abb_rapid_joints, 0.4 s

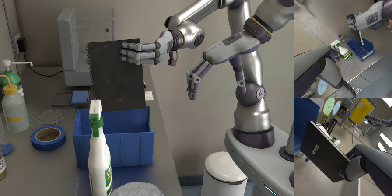R joints -5 0 115 144 23 103, 551 -181 321, 95 -30 1, 30 95 1, 6, tips 18 39 137, 23 63 139, 5 61 137, -12 58 134. L joints -48 6 93 -31 63 31, 407 66 298, 0 0 -100, -93 36 0, 106, tips 17 12 136, 28 -115 137, 6 -116 138, -18 -116 134. Camera 840 607 643, -36 -80 -48, -91 41 1
T_ROB_R: MoveAbsJ [-5.0,0.3,114.6,144.0,23.0,103.3], vmax, fine, tool0;
T_ROB_R: g_MoveTo 6.2;
T_ROB_R: Set_thumb [18.1,39.4,136.5];
T_ROB_R: Set_index [23.4,63.0,139.0];
T_ROB_R: Set_middle [5.5,61.4,137.4];
T_ROB_R: Set_ring [-12.4,58.5,133.7];
T_ROB_L: MoveAbsJ [-48.1,6.2,93.1,-31.2,63.1,30.6], vmax, fine, tool0;
T_ROB_L: g_MoveTo 105.6;
T_ROB_L: Set_thumb [16.5,12.1,135.8];
T_ROB_L: Set_index [28.4,-114.9,137.3];
T_ROB_L: Set_middle [5.5,-115.6,137.8];
T_ROB_L: Set_ring [-17.6,-116.0,133.8];

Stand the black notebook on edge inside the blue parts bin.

T_ROB_R: MoveAbsJ [1.8,2.2,123.0,136.8,36.3,98.7], vmax, fine, tool0;
T_ROB_R: g_MoveTo 0.0;
T_ROB_R: Set_thumb [12.1,76.4,117.5];
T_ROB_R: Set_index [21.5,34.8,125.8];
T_ROB_R: Set_middle [5.5,53.0,133.1];
T_ROB_R: Set_ring [-11.4,49.5,129.7];
